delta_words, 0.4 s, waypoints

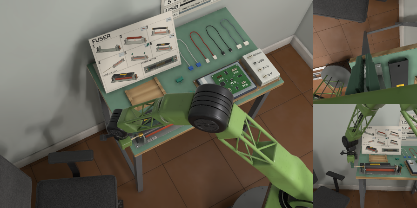R -117 1639 624, -1 100 0, -47 0 88, 6. Camera 1680, 2 89 45, 100 -2 0

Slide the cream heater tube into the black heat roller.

R right 36 away 20 tipaway 0 close 6
